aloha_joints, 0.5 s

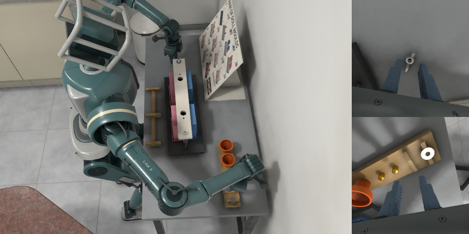R joints 79 68 -88 84 -81 93 -138, 416 -419 81, -26 14 -95, -46 -89 0, 30. L joints 87 70 -106 119 -101 74 14, 371 301 47, 0 0 -100, 60 80 0, 29. Torso joints 359. Base. Camera 149 -899 1378, 9 54 -84, 97 -24 -5
[1.515, 1.214, -1.851, 2.079, -1.757, 1.293, 0.252, 0.26, 1.372, 1.190, -1.540, 1.462, -1.420, 1.631, -2.404, 0.28, 0.359, 0.000, 0.000, 0.000]

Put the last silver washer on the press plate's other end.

[1.514, 1.213, -1.851, 2.078, -1.757, 1.293, 0.252, 0.26, 1.340, 1.174, -1.546, 1.297, -1.449, 1.639, -2.638, 0.28, 0.359, 0.000, 0.000, 0.000]
